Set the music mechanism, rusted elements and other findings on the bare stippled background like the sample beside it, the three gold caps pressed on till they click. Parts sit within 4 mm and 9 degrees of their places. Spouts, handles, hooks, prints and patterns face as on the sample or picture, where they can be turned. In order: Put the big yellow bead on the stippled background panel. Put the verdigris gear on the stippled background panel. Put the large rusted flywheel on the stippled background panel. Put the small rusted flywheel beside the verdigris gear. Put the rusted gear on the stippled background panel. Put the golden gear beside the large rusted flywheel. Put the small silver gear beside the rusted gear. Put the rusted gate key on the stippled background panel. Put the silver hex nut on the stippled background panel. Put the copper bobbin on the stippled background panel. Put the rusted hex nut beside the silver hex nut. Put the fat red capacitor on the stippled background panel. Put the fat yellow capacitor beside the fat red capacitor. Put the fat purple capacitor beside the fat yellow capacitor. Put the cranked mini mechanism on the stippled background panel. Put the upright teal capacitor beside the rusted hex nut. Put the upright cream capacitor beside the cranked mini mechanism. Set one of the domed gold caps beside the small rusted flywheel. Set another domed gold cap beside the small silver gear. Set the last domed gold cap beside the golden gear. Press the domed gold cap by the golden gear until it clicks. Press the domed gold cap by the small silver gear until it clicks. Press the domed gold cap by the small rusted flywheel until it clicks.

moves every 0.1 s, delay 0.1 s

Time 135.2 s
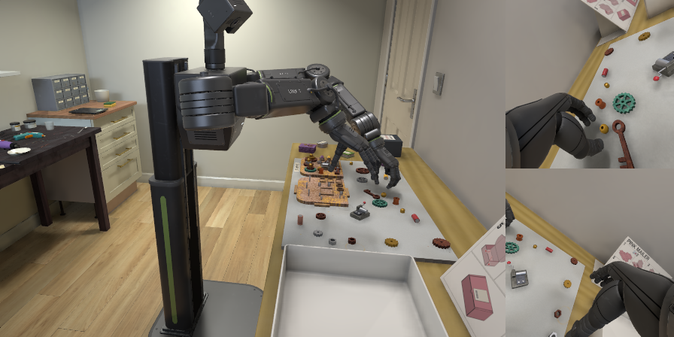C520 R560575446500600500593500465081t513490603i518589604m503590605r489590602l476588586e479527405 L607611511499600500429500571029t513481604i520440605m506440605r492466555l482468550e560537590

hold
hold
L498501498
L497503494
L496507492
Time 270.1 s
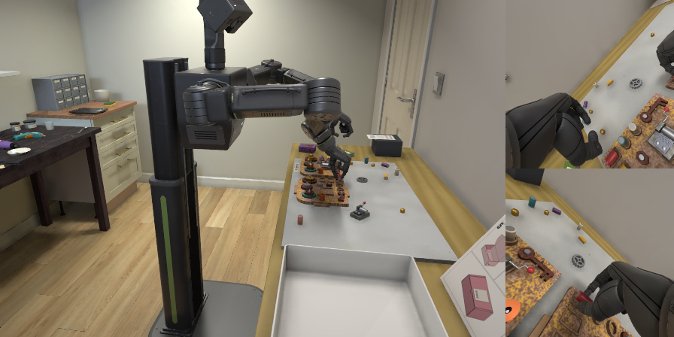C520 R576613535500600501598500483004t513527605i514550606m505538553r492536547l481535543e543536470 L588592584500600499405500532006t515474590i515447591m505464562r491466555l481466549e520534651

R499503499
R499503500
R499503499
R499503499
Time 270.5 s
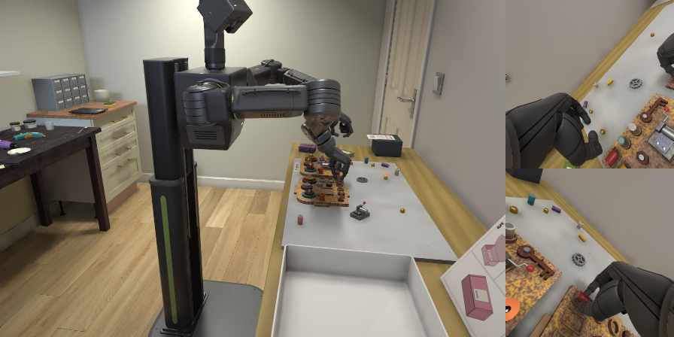C520 R576614534500600501598500482004t513527605i514550606m505538553r492536547l481535543e543537470 L588592584500600499405500532006t515474590i515447591m505464562r491466555l481466549e520534651

R499502499
hold
hold
Lt500500501i500499502
Lt500506507i498492509
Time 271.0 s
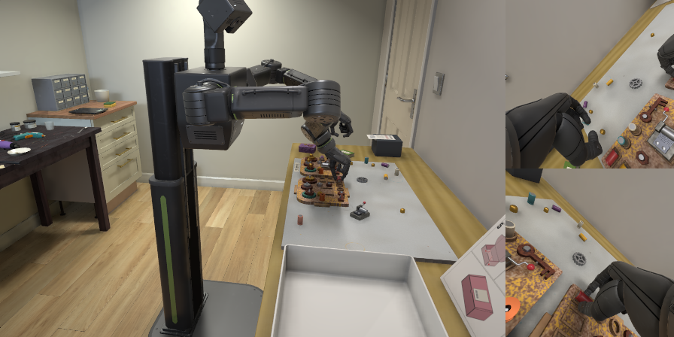C520 R576615534500600501598500482004t513527605i514550606m505538553r492536547l481535543e543538470 L588592584500600499405500532006t515474590i515447592m505464562r491466555l481466549e520534651

Lt500519514i498479514
Lt499530512i498470510
Lt500527506i500475503l501501501
Lt498517500i501486498
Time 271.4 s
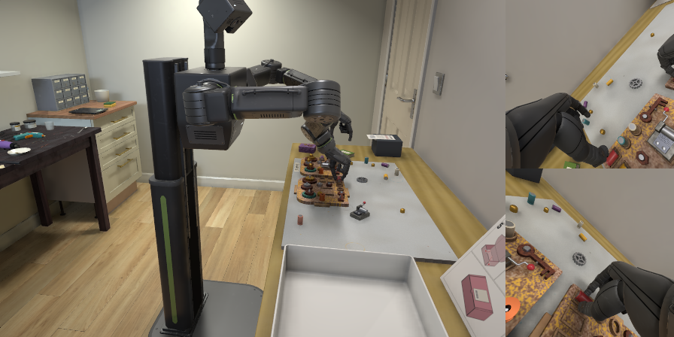C520 R576615534500600501598500482004t513527605i514550606m505538553r492536547l481535543e543538470 L588592584500600499405500532050t514502605i512416605m505464562r491466555l482466549e520534651

Lt498509498
hold
hold
Rt502509497i501492497 Lt500495501i500502500
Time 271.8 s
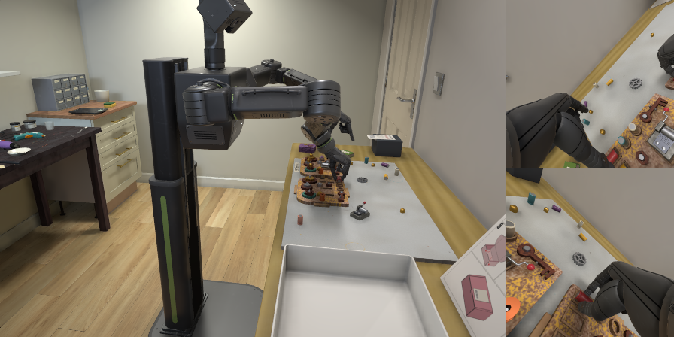C520 R576615534500600501598500482004t513527605i514550606m505538553r492536547l481535543e543538470 L588592584500600499405500532060t513511603i513413605m505464562r491466556l482467550e520534651

R499502500t501504499i500497499 L500499498t500488502i500508501
Rt500499500i500501500 Lt500484501i500512500
R499500499 L501499497t500487500
R499493499t500499500i500502500 L501500498t500490499
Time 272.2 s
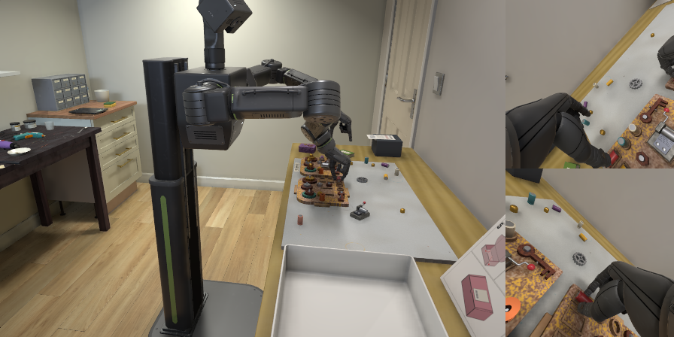C520 R576615534500600501598500482006t513526605i514550605m505538553r492536547l481535543e543538470 L588592584500600499405500532037t513495605i513427606m505464562r491466556l482467550e520534651

R499483498t500498500i500503500e499487499 L501500498t500489500i500506499
R498471490500498500500t500496500i500505500e496468493 L500500498t500488500i500511500
R496463479500497500500i500505500m500499504r500498502l500500501e492458482 L500499498i500513500
R494462463500496500500i499503500m500500505r500498505l501498505e487460466 Lt500499500i500503500
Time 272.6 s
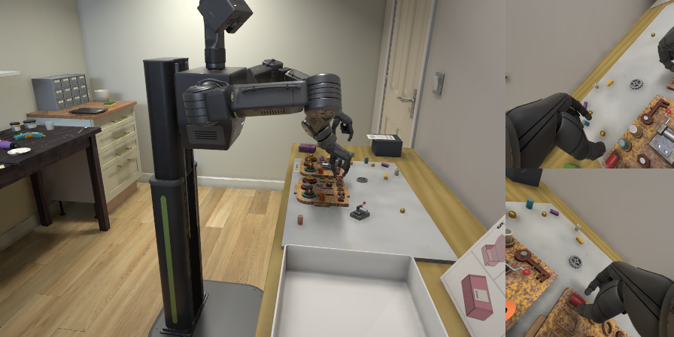C520 R576607532500600501599500484011t513522605i514555606m505537554r492535548l481535543e542529467 L589592584500600499405500532020t513483604i513437605m505464562r491466556l482467550e521534650

R494465450500496500500m500500505r500499504l500499503e481467450 L500499497t500492499i500509499m500500498r500500498l500500499
R493473440500496500500t499500500l501499505e476476442 Lt500498500i500503500m499500500r501500500l500500501
R493479436500496500500m500500502r500500502 L501499497t500495499i500507499r500500499l501500500
R492484434499496500500m500500502l501499503 L501499498t500502500i500499500m500500501r500500501l500500501
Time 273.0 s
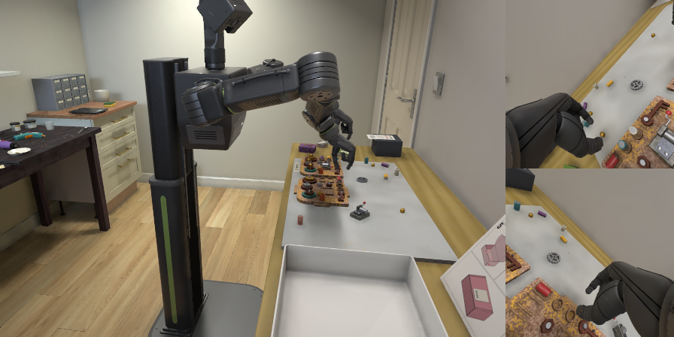C520 R574597514501600501599499489013t513522605i513556605m505537559r492534552l482533548e534520449 L589592583500600499405500532013t513479604i513442605m505464562r492466555l482467550e522533650

R491488433499497501500r500500502l500500501
R491491433499497501500m500500502r500500502l500500501 L500500498
R491493432500497501500 L500500498
R492494432500497500500r500500502
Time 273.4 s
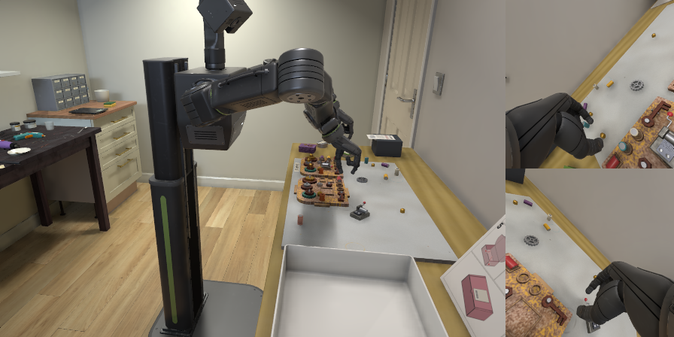C520 R571593491500600501600500493012t512522605i513556605m506537561r492534554l482533550e520519428 L590592583500600499405500532015t513480604i513441605m505464562r492466556l482467550e522533649

R492495432500497500500m500500501r500500501e445515450 L500499498
R492496433500497500500e442523454 L500499498
R492498433499497500500e441528459 L501500498
R492499435499496500500e441529466 L501500498
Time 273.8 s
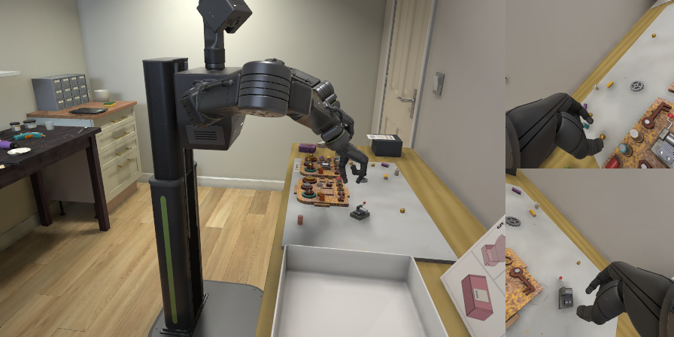C520 R569592468500600501600500497012t512522605i513556605m506537562r492534555l482533550e500526411 L590592582500600499405500532015t513480604i513441605m505464562r492466556l482467550e523533649

R492500438499496500500e448525476 L501500498
R493500448500496500500
R495499460500497500500 L503500497
R497500476 L514504488
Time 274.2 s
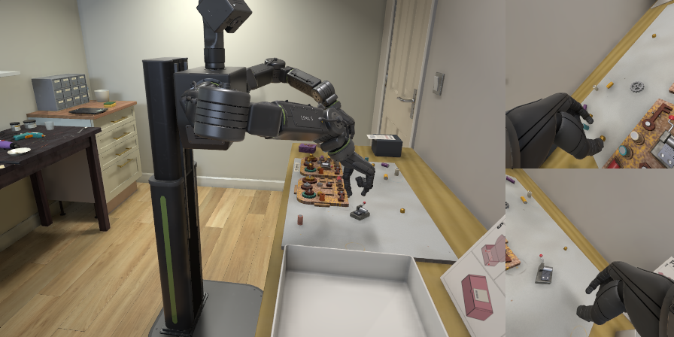C520 R566592450500600501600500501012t512522605i513556605m506537562r492534555l482533550e483533404 L591592581500600500405500532015t513480604i513441605m505464562r492466556l482467550e524533648

L527507476500499500500
L539512464
L545515458
L547518456500499499500
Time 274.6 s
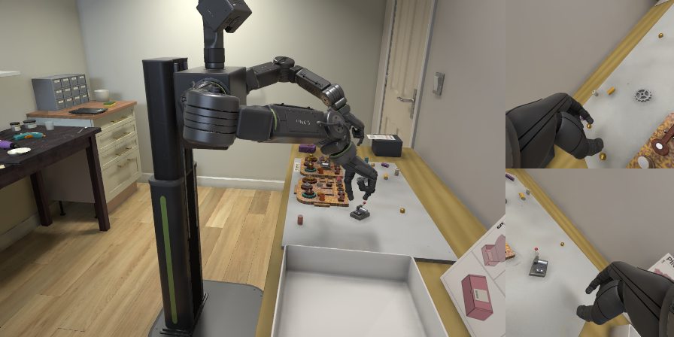C520 R566592447500600501600500502012t512522605i513556605m506537562r492534555l482533550e481534404 L602596571499600500405499532016t513481604i513441605m505464562r492466556l482467550e537531638

R498499500 L546521457
L543526459e540511446
L539530464500499499500
L530530472
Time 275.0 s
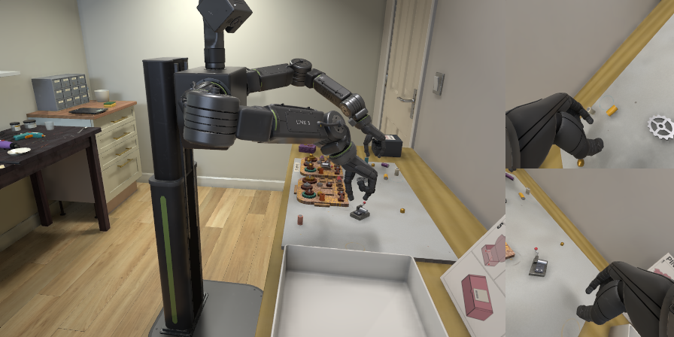C520 R566592447500600501600500502012t512522605i513556605m506537562r492534555l482533550e481534404 L617605557499600500405499531016t513481604i513441605m505464562r492466556l482467550e551534620

L520527481
L510518490
hold
hold
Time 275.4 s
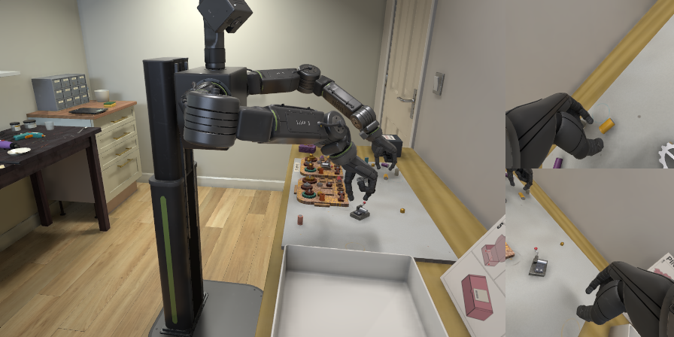C520 R566592446500600501600500502012t512522605i513556605m506537562r492534555l482533550e481534404 L623612552499600500405499530016t513481604i513441605m505464562r492466556l482467550e555538612

hold
hold
L500501496
L501503492
L501506490
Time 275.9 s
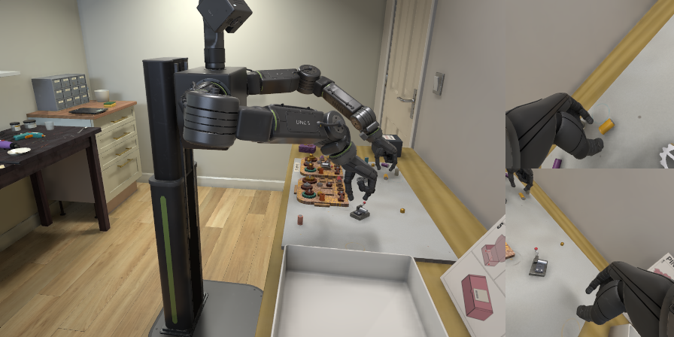C520 R566592447500600501600500502012t512522605i513556605m506537562r492534555l482533550e481534404 L623612551500600500405500530016t513481604i513441605m505464562r492466556l482467550e555539612

L501509491
L500511494
L499512497
L499510500
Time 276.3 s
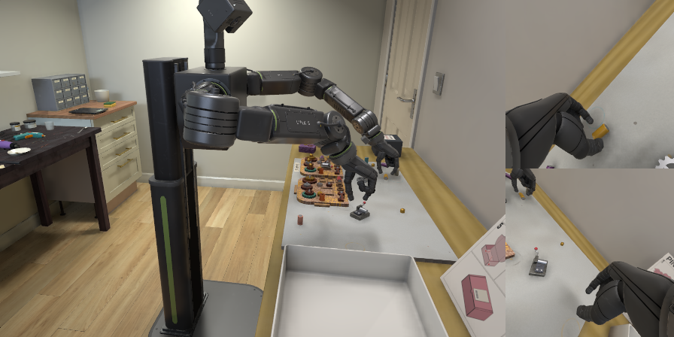C520 R566592446500600501600500502012t512522605i513556605m506537562r492534555l482533550e481534404 L623616548500600500405500530016t513481604i513441605m505464562r492466556l482467550e556541608

L499508501
L499505501
hold
hold
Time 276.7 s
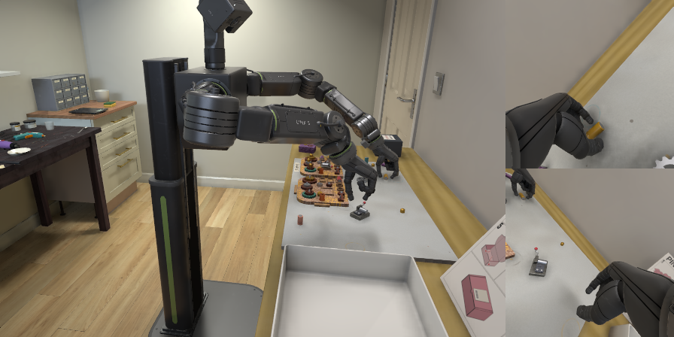C520 R566592447500600501600500502012t512522605i513556605m506537562r492534555l482533550e481534404 L623618548500600500405500530016t513481604i513441605m505464562r492466556l482467550e557543608

hold
Li499500501
hold
L499500501
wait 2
L498499502t500496501i500506500
L498497502
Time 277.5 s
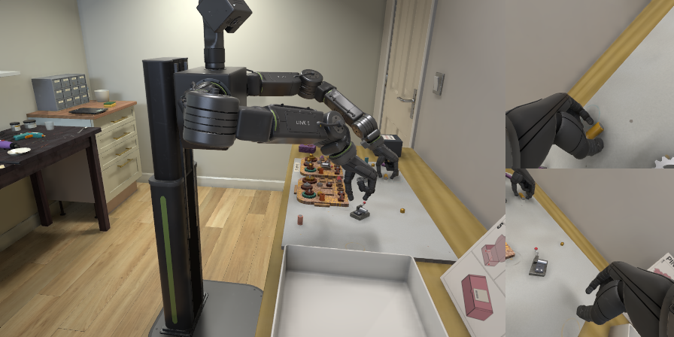C520 R566592446500600501600500502012t512522605i513556605m506537562r492534555l482533550e481534404 L623618548500600500405500530015t513480604i513442606m505464562r492466556l482467550e557543608

L498497502t500496500i501508499
Lt500494500i501508500
Lt500494500i501506500
Lt500495500i501506500
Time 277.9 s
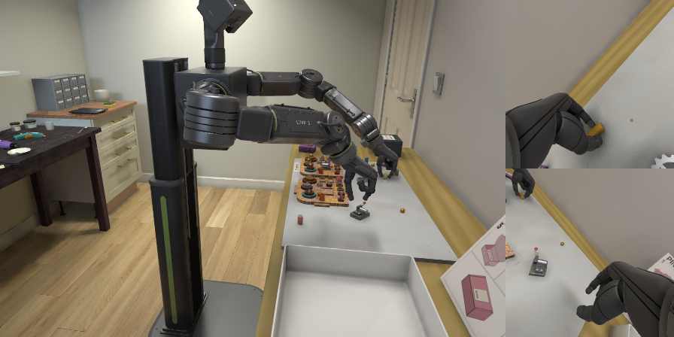C520 R566592447500600501600500502012t512522605i513556605m506537562r492534555l482533550e481534404 L623617548500600500405500530005t513475605i513450606m505464562r492466556l482467550e556542608

Lt500497499i501505498
Lt500492497i501510496m500500498r500500498l500500498
Lt501490497i502510496m500500497l501500498
L498499501t501488497i501510497r500500497
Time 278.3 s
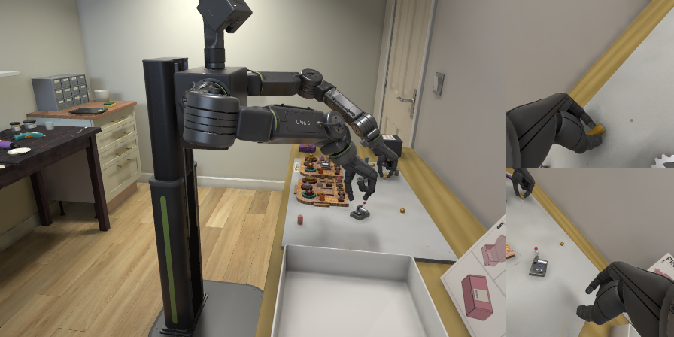C520 R566592447500600501600500502012t512522605i513556605m506537562r492534555l482533550e481534404 L623618548500600500405500530004t512475605i514452605m505464561r492466554l482467549e556542608

L498494501m500500497l501500498e501496500
L497488500500499500500m500500497r500500498e499491501
L491481498500498500500r500500498l500500498e498487504
L482477496500496500500m500500497r500500498l500500498e497486507
